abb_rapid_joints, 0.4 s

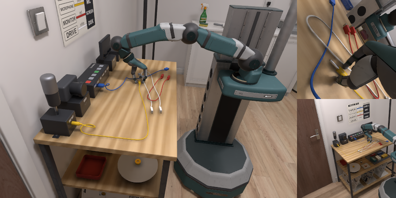R joints 86 65 43 110 165, 91 -557 15, 15 4 -99, -27 96 0, 11, tips 15 28 124, 16 64 125, 6 44 74. Torso joints 480. Base. Camera 1029 -413 525, -83 -8 -55, -12 99 5
MoveAbsJ [86.1,64.8,42.8,110.4,165.3], vmax, fine, tool0;
g_MoveTo 11.2;
Set_thumb [15.1,27.9,124.3];
Set_index [15.6,64.5,125.3];
Set_middle [6.2,43.7,74.3];
Set_torso [480.2];
Set_base [0.0,0.0,0.0];

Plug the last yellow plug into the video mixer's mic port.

MoveAbsJ [86.2,65.0,42.7,110.1,165.2], vmax, fine, tool0;
g_MoveTo 1.0;
Set_thumb [15.2,35.8,124.2];
Set_index [15.6,58.5,125.5];
Set_middle [6.1,43.7,74.8];
Set_base [0.1,0.0,0.0];
